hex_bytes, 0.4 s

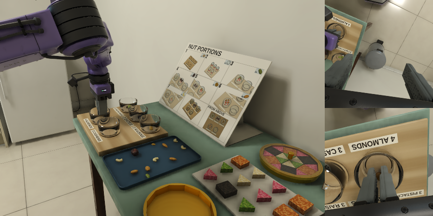R -209 368 762, 0 100 0, -50 0 87, 11. L -351 110 891, 0 100 0, -68 0 73, 94. Base. Camera 413, 1 41 91, 100 -3 0

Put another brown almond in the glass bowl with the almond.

800800800800800800D2B800800800800800800000800800800
